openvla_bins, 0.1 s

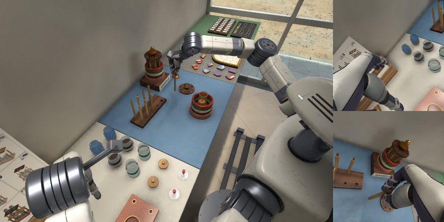R 44 -211 925, 3 67 74, -54 -62 57, 4, tips 15 34 125, 24 53 126, 6 53 126, -10 41 62, -21 40 57. L -216 181 468, 3 67 74, 68 53 -51, 96, tips 15 12 123, 21 -106 124, 4 -106 125, -13 -107 122, -28 -104 102. Base. Camera 792, -3 -67 -74

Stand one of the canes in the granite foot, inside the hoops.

146 125 124 128 118 117 0 128 128 128 128 128 128 128 128 128 128 128 128 128 128 128 128 128 128 128 128 128 255 128 128 128 128 128 128 128 128 128 128 128 128 128 128 128 128 128 128
